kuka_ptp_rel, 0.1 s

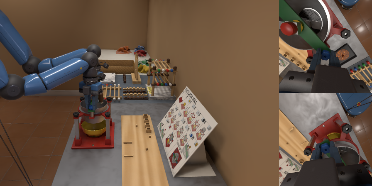R joints -24 26 82 0 -109 144, 543 -9 222, 0 0 -100, -87 50 0, 25. L joints -4 23 88 0 -111 -144, 565 177 223, 0 0 -100, -53 85 0, 25. Torso joints 824. Base. Camera 553 -976 683, 21 90 -37, 98 -21 4

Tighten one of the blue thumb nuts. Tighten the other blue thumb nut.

R: GRIP(40.1)
L: GRIP(40.0)
